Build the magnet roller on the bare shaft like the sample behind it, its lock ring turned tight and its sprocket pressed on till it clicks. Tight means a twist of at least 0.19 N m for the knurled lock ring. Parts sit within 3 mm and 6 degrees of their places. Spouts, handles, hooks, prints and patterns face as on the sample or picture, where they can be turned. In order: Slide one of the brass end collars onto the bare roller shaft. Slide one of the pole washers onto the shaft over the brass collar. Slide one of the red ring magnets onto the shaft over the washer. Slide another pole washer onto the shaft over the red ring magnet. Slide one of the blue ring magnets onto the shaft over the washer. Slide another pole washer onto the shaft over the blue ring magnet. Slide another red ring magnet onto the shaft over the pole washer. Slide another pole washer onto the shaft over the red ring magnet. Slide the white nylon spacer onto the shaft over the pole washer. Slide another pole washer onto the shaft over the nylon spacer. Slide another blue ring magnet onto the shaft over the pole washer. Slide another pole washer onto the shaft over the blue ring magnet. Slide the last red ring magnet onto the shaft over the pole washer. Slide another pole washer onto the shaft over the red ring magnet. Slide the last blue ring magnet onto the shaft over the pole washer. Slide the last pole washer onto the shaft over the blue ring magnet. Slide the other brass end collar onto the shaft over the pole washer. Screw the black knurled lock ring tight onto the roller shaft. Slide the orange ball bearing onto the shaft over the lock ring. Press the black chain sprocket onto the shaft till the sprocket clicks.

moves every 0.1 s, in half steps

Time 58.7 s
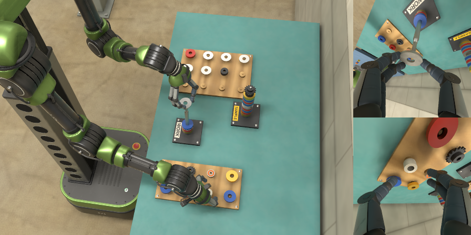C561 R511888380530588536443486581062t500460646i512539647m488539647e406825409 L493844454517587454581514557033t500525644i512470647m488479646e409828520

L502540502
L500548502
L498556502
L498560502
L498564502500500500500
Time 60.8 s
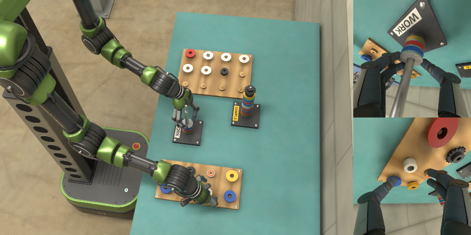C561 R511888381530588536443486581062t500460646i512539647m488539647e406825409 L493885454516587453581516557034t500526645i512470647m488479646e404829525

L493500508t500502500i500497500m500497500
L484500523t500503500i500497500m500496500
L474500546t500508500i500493499m500489500
L470500578t500514500i500491499m500484500
L472498604500498500500i500495499m500485500
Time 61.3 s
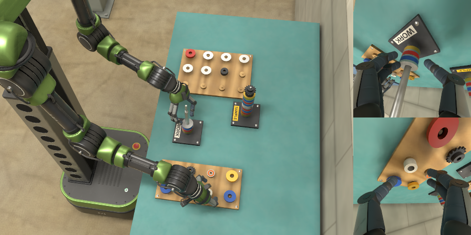C561 R511888380530588537443486581062t500460646i512539647m488539647e406825409 L489885463516587453580516557056t500537645i512461646m488466646e398829530

L481498621500496498500t500507500i500498500m500492500
L490498628500492498500t500501501m500497501
L498500630502490498500
L504502629502488498500
L508502629502488498500m500501500
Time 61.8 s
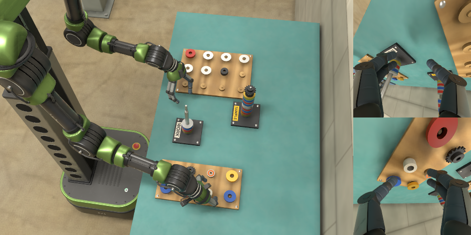C561 R511888381530588536443486581062t500460646i512539647m488539647e406825409 L488885491519587455577515562062t500540646i512461646m488460647e384828535

L512502629502488496500
L514504631502488496500
L514504631502488496500
L516506630502488498500
L516506630502488498500
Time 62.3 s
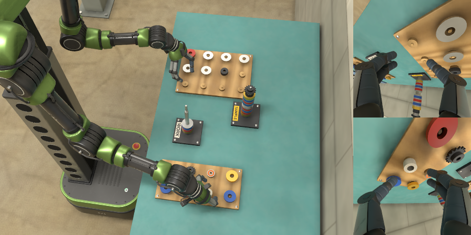C561 R511888381530588536443486581062t500460646i512539647m488539647e406825409 L492886519525587457572514569062t500540646i512461646m488461647e379827529

L518508630502488496500
L518508630502488496500
L520510628502488496500
L521510622502490498500
L516512608502490498500
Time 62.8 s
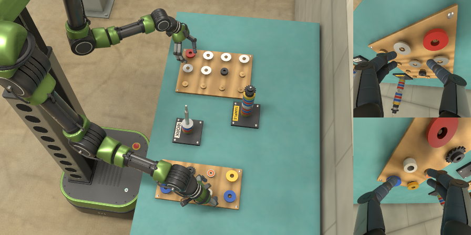C561 R511888381530588536443486581062t500460646i512539647m488539647e406825409 L496888544530586459566512574062t500540646i512461646m488461647e387828524

L513512587502492498500
L508508555
hold
hold
hold
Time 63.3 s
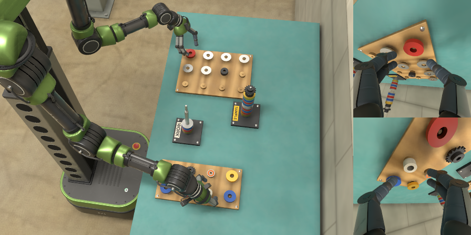C561 R511888381530588536443486581062t500460646i512539647m488539647e406825409 L498890556532586461564511576062t500540646i512461646m488461647e392829525

hold
hold
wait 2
L498498498
hold
hold
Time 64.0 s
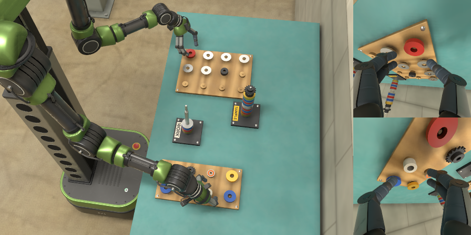C561 R511888381530588536443486581062t500460646i512539647m488539647e406825409 L498890555532587461564511576062t500540646i512461646m488461647e392829525

L498500500
hold
L498504500t500497500i500503500m500503500
L500522502t500494499i500505500m500505500
L500542502502500500500t500498500i500503500m500503500
L500548502t500492498i500506499m500506499
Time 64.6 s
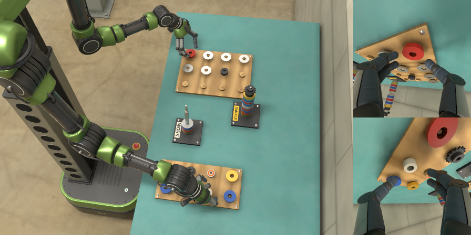C561 R511888381530588536443486581062t500460646i512539647m488539647e406825409 L498894556532587462564510576055t500536645i512464646m488464647e393829526

L498542502t500501500i500500501m500499500
L498524502i500499500m500499500
hold
L498502500500498500500i500499500
L498500500
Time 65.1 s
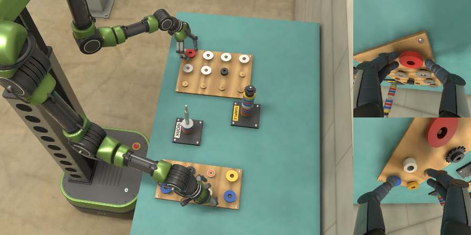C561 R511888381530588536443486581062t500460646i512539647m488539647e406825409 L498899556532587462563510577055t500536645i512464646m488464646e393829526

Lt500502500
hold
Lt500496500i500504500m500504500
Lt500489500i500512500m500512500
Lt500488500i500512500
Lt500498500i500502500m500502500
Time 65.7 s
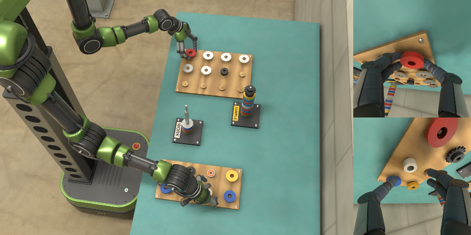C561 R511888381530588536443486581062t500460646i512539647m488539647e406825409 L498899556532587462563510577041t500530646i512471647m488472647e393829526

Lt500493498i500505499m500504499
Lt500484494i500512496m500511496
L498498500t500478492i500517495m500516495
L498484500t500480493
L498468498t500479493i500520494m500517495
L499448490500502500500m500515496
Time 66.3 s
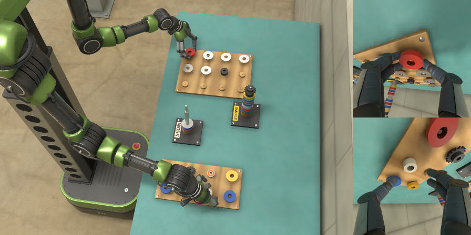C561 R511888381530588536443486581062t500460646i512539647m488539647e406825409 L498897556532587462563510577037t500527644i512471646m488474645e393829526

L498430480
L495412460500506500500
L495400439500508500500
L494398419500508500500
L493402405498508500500
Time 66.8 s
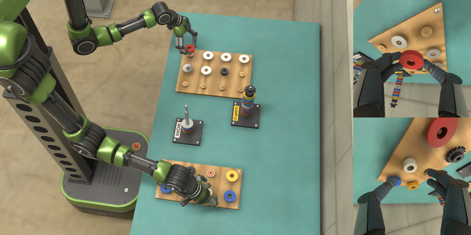C561 R511888381530588536443486581062t500460646i512539647m488539647e406825409 L498878546530587462566510574037t500527644i512471646m488475645e388829525

L492408395498510500500
L493416389498510500500
L491422385498510500500
L491428381498510500500
L491434379498510500500
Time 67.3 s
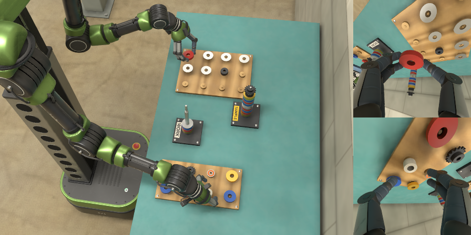C561 R511888381530588536443486581062t500460646i512539647m488539647e406825409 L496860522527587459571510570036t500527644i512471646m488475645e384828528

L492438375498510500500
L492442373498510500500
L492448371498510500500
L490454371500510500500
L490458369500510500500
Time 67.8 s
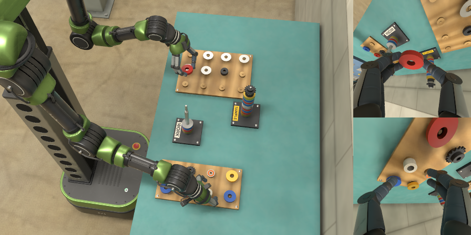C561 R511888381530588536443486581062t500460646i512539647m488539647e406825409 L495849494525587458576510565036t500527644i512471646m488475645e391829532

L490464367498510500500
L490470365498510500500
L490478369498510500500
L490484377498510502500
L492492397
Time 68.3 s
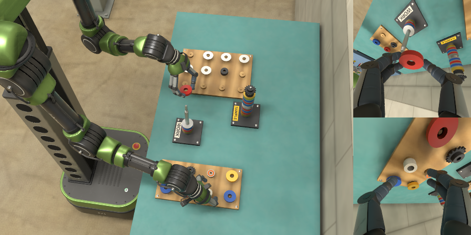C561 R511888381530588536443486581062t500460646i512539647m488539647e406825409 L493843467522587456580510560036t500527644i512471646m488475645e404829525

L492496419500504500500
L494500451
hold
hold
hold
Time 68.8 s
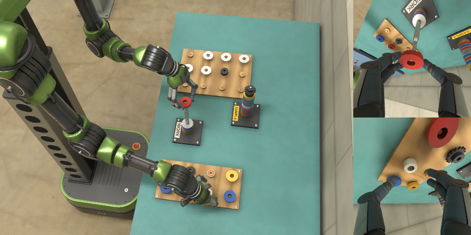C561 R511888380530588536443486581062t500460646i512539647m488539647e406825409 L492843454521587456581510558036t500527644i512471646m488475645e408829521

hold
hold
L500498504
hold
hold
hold
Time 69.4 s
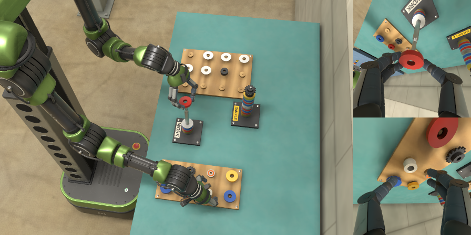C561 R511888380530588536443486581062t500460646i512539647m488539647e406825409 L493843454521587456581510558036t500527644i512471646m488475645e408829521

L500512500510500507500
L500526498519500512500
L500540498517500511500
L500546498
L498554502504500502500
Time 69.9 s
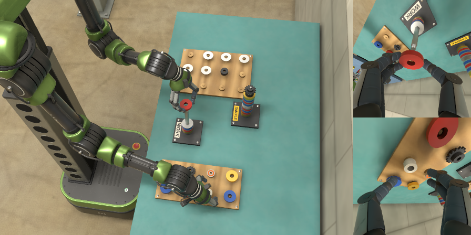C561 R511888380530588536443486581062t500460646i512539647m488539647e406825409 L493848454516592463581510558036t500527644i512471646m488475645e411828518

L498560504500500500500
L498564504492500493500
L498570504485498489500
L496582504
L496594504t500480494i500521493
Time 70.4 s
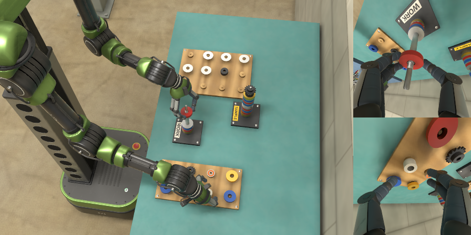C561 R511888381530588536443486581062t500460646i512539647m488539647e406825409 L493862453519589459581510558036t500527644i512471646m488475645e405829523

L496594504
L498584504
L498566504
L498548504
L498532504
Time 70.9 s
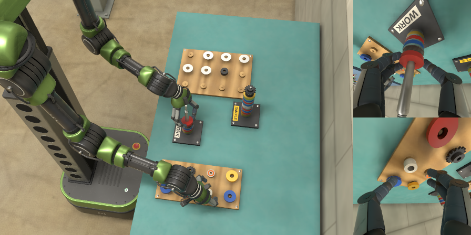C561 R511888380530588536443486581062t500460646i512539647m488539647e406825409 L493880453520589458580510559036t500527644i512472646m488475645e404829525

L498520504
L498510504
hold
L498504504500500500500
hold
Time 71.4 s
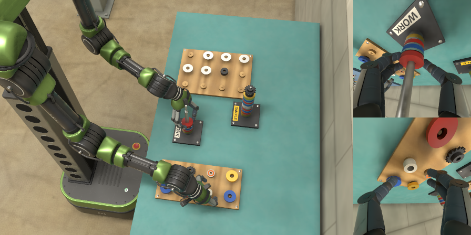C561 R511888381530588536443486581062t500460646i512539647m488539647e406825409 L493883453520588458580510559036t500527644i512472646m488475645e404829525

hold
L498504506t500484496i500515497m500510498
L496504506t500495499i500505499m500504499
L495504508t500501500i500499500m500499500
L493504511t500502500i500498500m500498500
L480504529t500503500i500497500m500497500
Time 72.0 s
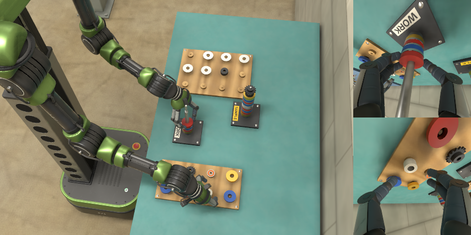C561 R511888380530588537443486581062t500460646i512539647m488539647e406825409 L493883454520588458581510558041t500529644i512470646m488473646e403829526

L468502550t500504500i500497500m500497500
L466500582t500510501i500492501m500490500
L471498610m500490500
L490500628498500500500
L512502633m500497500
